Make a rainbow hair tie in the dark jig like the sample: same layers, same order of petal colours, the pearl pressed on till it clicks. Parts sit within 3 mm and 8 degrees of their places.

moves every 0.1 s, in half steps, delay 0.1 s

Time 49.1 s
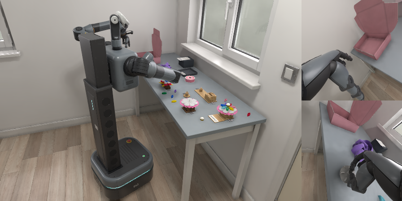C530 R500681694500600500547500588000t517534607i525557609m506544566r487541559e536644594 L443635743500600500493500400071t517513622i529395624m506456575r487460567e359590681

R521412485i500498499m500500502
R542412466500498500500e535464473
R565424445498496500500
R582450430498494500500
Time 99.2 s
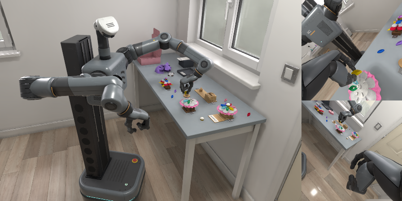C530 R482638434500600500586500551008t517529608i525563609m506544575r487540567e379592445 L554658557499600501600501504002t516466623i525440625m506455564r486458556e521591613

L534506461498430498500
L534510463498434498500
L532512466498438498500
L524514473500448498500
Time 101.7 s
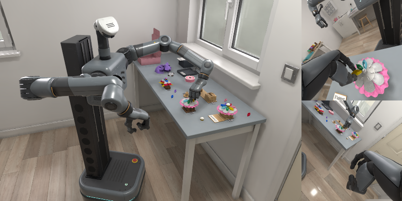C530 R482638434500600500586500551008t517529608i525563609m506544575r487540567e379592445 L563665547500600500567500574002t517466624i525441625m506455563r486457556e521595619

L500500500
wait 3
L500502498
L498504498
L498504498
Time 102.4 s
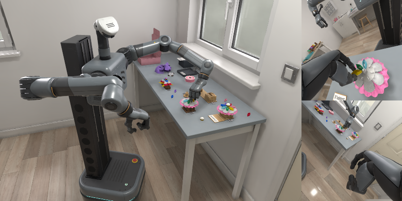C530 R482638434500600500586500551008t517529608i525563609m506544575r487540567e379592445 L563666547500600500567500574002t517466624i525441625m506455563r486457556e521596619

L498504500
L498504498t501492498
L498506498
L498506498500504500500
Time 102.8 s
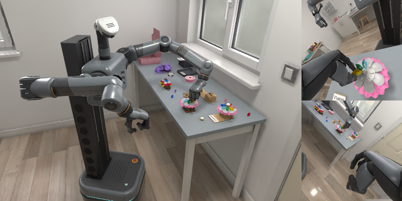C530 R482638434500600500586500551008t517529608i525563609m506544575r487540567e379592445 L563666546500600500567500574002t517466624i525441625m506455563r486457556e521596618

L498506500500508500500
L498504500
hold
hold
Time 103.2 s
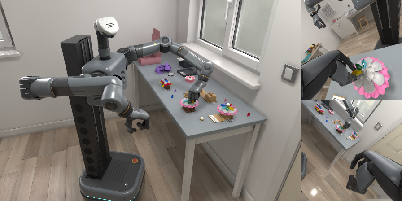C530 R482638434500600500586500551008t517529608i525563609m506544575r487540567e379592445 L562668546500600500569500572002t517466624i525441625m506455563r486457556e521597618

Lt501495499i499506498
Lt501498499i500502499
L500500502t500501500i500499500
Lt500501500i500499500
Lt500502500i500498500
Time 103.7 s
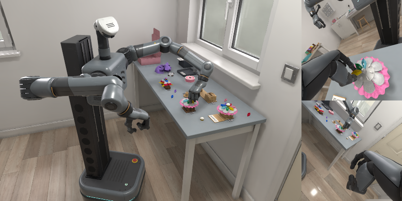C530 R482638434500600500586500551008t517529608i525563609m506544575r487540567e379592445 L562668547500600500569500572004t516467624i525439625m506455563r486457556e521597618

Lt500502500i500498500
Lt500503500i500497500
Li500498500m500501503r500501503
Li500499500m500500506r500502506
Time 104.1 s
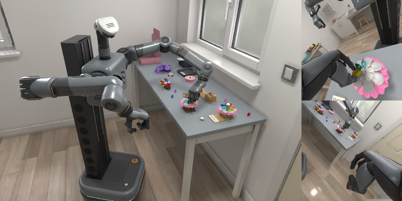C530 R482638434500600500586500551008t517529608i525563609m506544575r487540567e379592445 L562668547500600500569500572007t516470624i525437625m506455563r486457556e521597618

Lm500500506r500503506
Lm500500506r500502506
Lm500500505r500501505
L502496500t501500500m500500505
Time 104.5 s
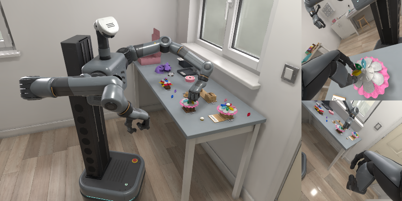C530 R482638434500600500586500551008t517529608i525563609m506544575r487540567e379592445 L562668547500600500569500572008t516471624i525436625m506456571r487460564e521597618

L502492498m500500503
L502488498
L503480496
L503474496500502500500
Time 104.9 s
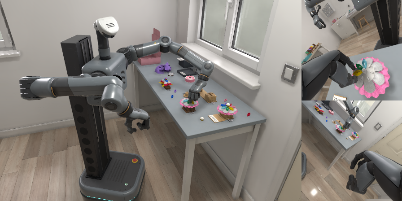C530 R482638434500600500586500551008t517529608i525563609m506544575r487540567e379592445 L563666546500600500569500572008t517471624i525436625m506456574r487460566e521596617

L495472505500508500500
L487474518500516500500
L475478541500528500500
L466484560500538500500
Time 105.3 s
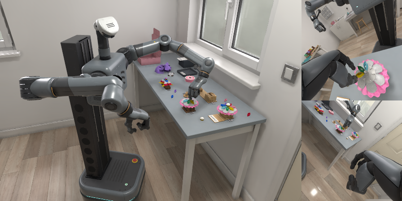C530 R482638434500600500586500551008t517529608i525563609m506544575r487540567e379592445 L560660550500600500578500563008t517471624i525436625m506456575r487460566e520593620

L459490570500544500500
L453494578500546500500
L451498581502548502500
L451500581502550502500
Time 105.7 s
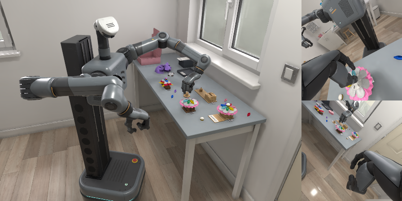C530 R482638434500600500586500551008t517529608i525563609m506544575r487540567e379592445 L551658566501600499594500534008t517471624i525436625m506456575r487460566e515590629

L451502581502550500500e471482542
L451508581502550500500e469482542
L453520580502550502500e472490538
L456534574502546502500
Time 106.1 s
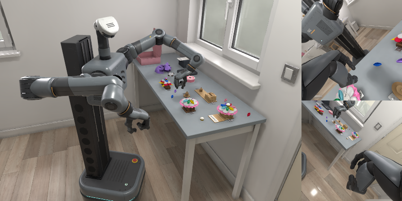C530 R482638434500600500586500551008t517529608i525563609m506544575r487540567e379592445 L541660583501600500600499498008t517471624i525436625m506456575r487460566e509587638

L462556563502532502500
L470572552502516502500
L481572533500506500500
L489562519
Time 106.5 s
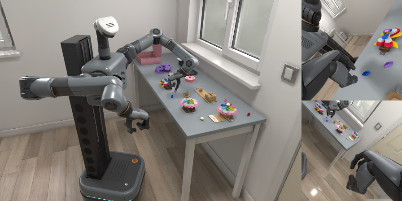C530 R482638434500600500586500551008t517529608i525563609m506544575r487540567e379592445 L535672594500600500598500483008t517471624i525436625m506456575r487460566e506591644

L495544507
L498528502
L500514500
hold
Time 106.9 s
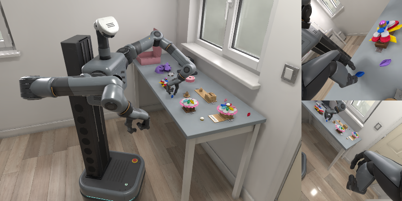C530 R482638434500600500586500551008t517529608i525563609m506544575r487540567e379592445 L534680595500600500598500482008t517471624i525436625m506456575r487460566e507593643

hold
hold
L500500500t500504500i501496500
L502504500
L504508503
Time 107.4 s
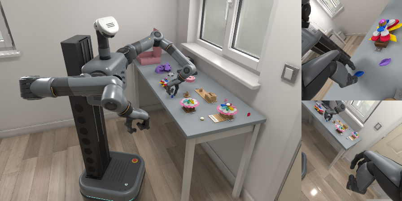C530 R482638434500600500586500551008t517529608i525563609m506544575r487540567e379592445 L534681595500600500598500482011t517473624i525434625m506456575r487460566e507593643

L502510502i500499500
L500510500
L500512500
L500512500
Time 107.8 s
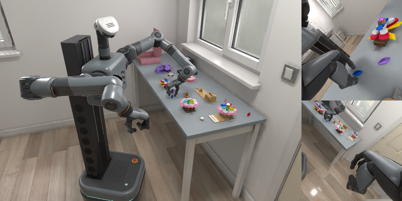C530 R482638434500600500586500551008t517529608i525563609m506544575r487540567e379592445 L534683596500600500598500482014t517475624i525432625m506456575r487460566e508594643

L500512500
L500512500
L500512500
L500500500
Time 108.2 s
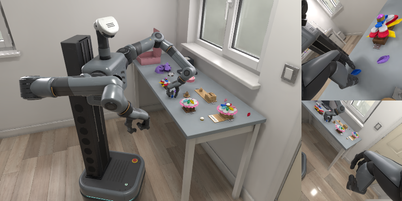C530 R482638434500600500586500551008t517529608i525563609m506544575r487540567e379592445 L534685596500600500598500482014t517475624i525433625m506456575r487460566e509595642

hold
hold
hold
hold
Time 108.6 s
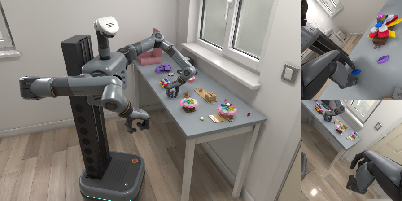C530 R482638434500600500586500551008t517529608i525563609m506544575r487540567e379592445 L534685596500600500598500482014t517475624i525433625m506456575r487460566e508595643

hold
L498498500t500497500i500502500
L496498499500502500500t500494500i500505500
Li500505500
Lt500495500i500505500
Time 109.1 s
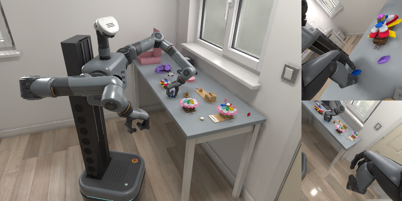C530 R482638434500600500586500551008t517529608i525563609m506544575r487540567e379592445 L534685596500600500598500481007t517470624i525436625m506456575r487460566e508595643

Lt500495500i500506500
Lt500495500i500506500
Lt500499500i500502500
Lt501496498i500505498
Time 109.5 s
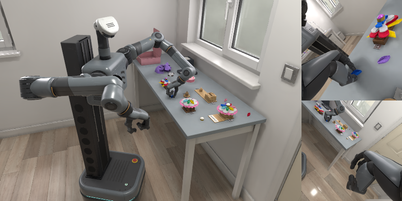C530 R482638434500600500586500551008t517529608i525563609m506544575r487540567e379592445 L534685596500600500598500481003t517468624i525440626m506456575r487460566e508595643

L500500500t501492497i499508496m500500497r500500497
hold
Lt501491498m500500497r500500497
Lm500500497r500500497
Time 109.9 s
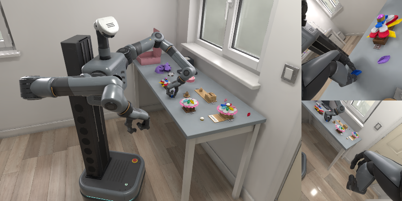C530 R482638434500600500586500551008t517529608i525563609m506544575r487540567e379592445 L534685595500600500598500481002t516467623i525441624m506456572r487460564e508595643

Lt502492498i499508498m500500497r500500497
Lm500500497r500500497
L500496500
L500480500m500500497r500499497
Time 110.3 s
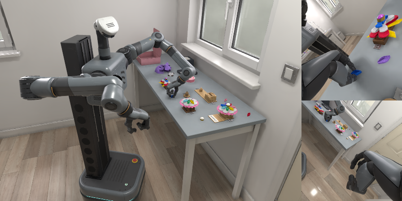C530 R482638434500600500586500551008t517529608i525563609m506544575r487540567e379592445 L534684596500600500598500481001t516466623i525441625m506456568r487460560e508595643

L500460498
L503438492
L506420487500502500500m500500497r500499499
L510418475502514500500
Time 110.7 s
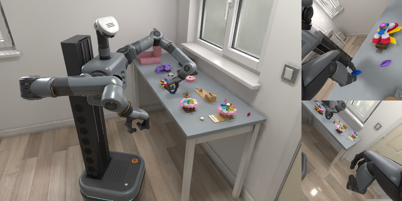C530 R482638434500600500586500551008t517529608i525563609m506544575r487540567e379592445 L535672594500600500598500481001t516466623i525441625m506456565r487459558e506591644

L516426464502526500500
L519448458500544502500m500499499r500499499e523476455
L519466458500558502500e526476447
L518480460500566500500
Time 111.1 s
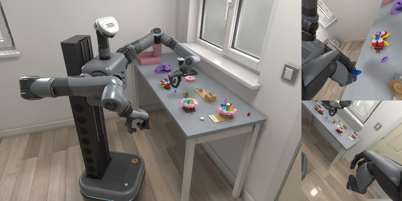C530 R482638434500600500586500551008t517529608i525563609m506544575r487540567e379592445 L538660586499600500588500452002t516466623i525441625m506455563r486457557e510586636

L519486456500566498500
L521494457500566498500
L521498455500566500500
L519500454500566500500e511472443
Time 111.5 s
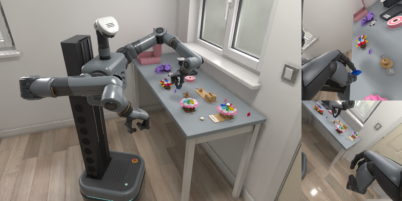C530 R482638434500600500586500551008t517529608i525563609m506544575r487540567e379592445 L543658577500600500554500416002t516466623i525441625m506455563r486457557e515584625

L519502454500566498500e504468446
L519502456500566498500e503476456
L519506456500566500500e505490466
L520508461500560500500e504494474
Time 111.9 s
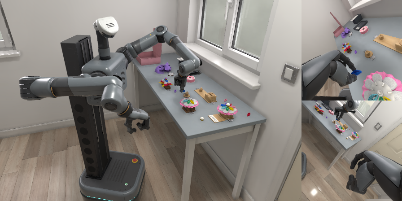C530 R482638434500600500586500551008t517529608i525563609m506544575r487540567e379592445 L547659567500600500508500400002t516466623i525441625m506455563r486457557e516579615

L517512466500554500500e503496480
L512514474498546498500
L507514481498536498500t503492498
L504512490500524500500
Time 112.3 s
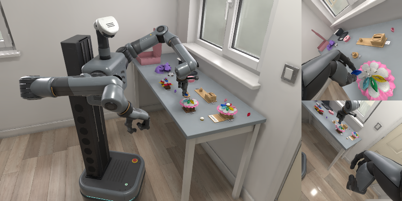C530 R482638434500600500586500551008t517529608i525563609m506544575r487540567e379592445 L550662561500600500473500404002t516466623i525441625m506455563r486457557e516578612

L501510496500514500500
L500506500
L500502502500502500500
hold
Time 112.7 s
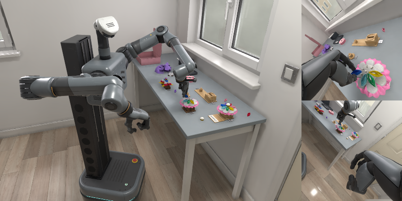C530 R482638434500600500586500551008t517529608i525563609m506544575r487540567e379592445 L550663561500600501467501406002t517466623i525441625m506455563r486457557e516578612

L500500500
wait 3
L501506496500502500500
L503512492
L503510492500502500500
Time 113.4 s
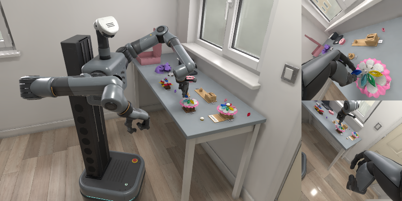C530 R482638434500600500586500551008t517529608i525563609m506544575r487540567e379592445 L550664560500600501466500406002t517466623i525441625m506455563r486457557e517579611

L502506498
L502502500
hold
hold
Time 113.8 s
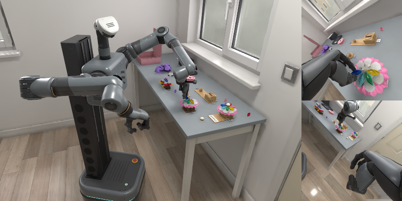C530 R482638434500600500586500551008t517529608i525563609m506544575r487540567e379592445 L551665559500600501465501406002t517466623i525441625m506455563r486457557e517580610

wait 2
L500502502500502500500
L501504504
L501504504
L502504502
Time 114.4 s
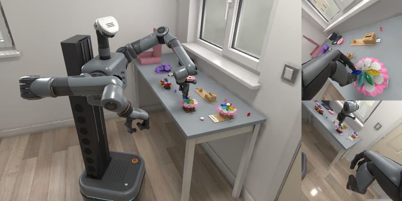C530 R482638434500600500586500551008t517529608i525563609m506544575r487540567e379592445 L551666560500600501465500407002t517466623i525441625m506455563r486457557e517580611

L500504502
L500504502
L500506500
L500508498
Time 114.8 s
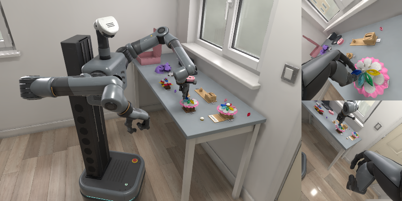C530 R482638434500600500586500551008t517529608i525563609m506544575r487540567e379592445 L551667560500600501465501406002t517466623i525441625m506455563r486457557e517580611

hold
hold
hold
Lt502496499i500504499
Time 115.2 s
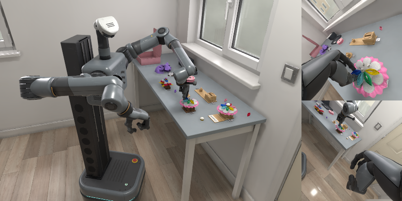C530 R482638434500600500586500551008t517529608i525563609m506544575r487540567e379592445 L551668560500600501465501406002t517466623i525441625m506455563r486457557e518581610

Lt500501500i500501500
Li500499500
Lt500502500i500499500
L500500500t500502500i500498500
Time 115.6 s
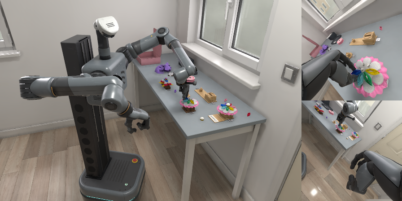C530 R482638434500600500586500551008t517529608i525563609m506544575r487540567e379592445 L551668560500600501465500406005t517468624i525439625m506455563r486457557e518581610

Lt500503500i500497500
hold
Lt500501500m500501505r500502504
Lm500502507r500501505
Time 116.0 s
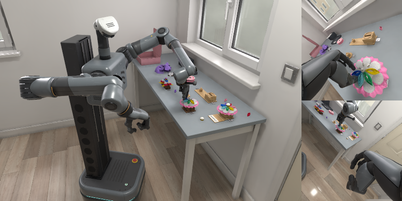C530 R482638434500600500586500551008t517529608i525563609m506544575r487540567e379592445 L551668560500600501465500406009t517471624i525436625m506455564r487458557e518581610

Lm500501508r500501505
Lm500500506r500501506
Lm500499505r500501505
hold
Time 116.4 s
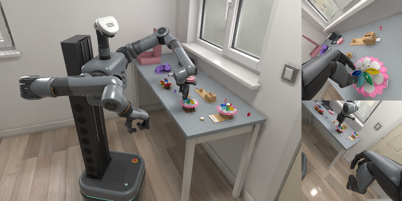C530 R482638434500600500586500551008t517529608i525563609m506544575r487540567e379592445 L551668560500600501465500406008t517471624i525436625m506456573r487460565e518581610

L500498502m500500502r500500502
L500494502
L499490504
L497484504
